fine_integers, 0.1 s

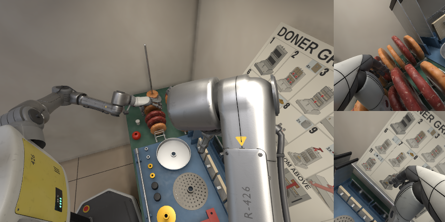R 620 -170 511, 0 0 -100, 100 0 0, 104, tips 9 -10 133, 25 112 135, 7 113 135, -11 113 131. L 601 343 121, 31 -6 -95, -93 19 -32, 104, tips 9 12 133, 24 -114 134, 6 -115 135, -11 -115 130. Base. Camera 400 -318 899, 28 60 -75, 88 -46 -4
62015,-16990,51065,-22199,-22213,34,10370,875,-1007,13302,2489,11224,13492,652,11259,13533,-1135,11343,13114,60081,34261,12057,-18418,22552,-3697,10370,855,1158,13250,2447,-11409,13379,635,-11470,13450,-1118,-11505,13040,0,0,0

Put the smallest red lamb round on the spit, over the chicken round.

62006,-17012,51064,-22191,-22205,49,10370,877,-993,13309,2491,11221,13493,655,11266,13535,-1111,11370,13129,60483,34130,8743,-18422,22525,-3709,10370,884,1180,13202,2443,-11407,13380,638,-11454,13394,-1126,-11543,13084,-17,-2,1
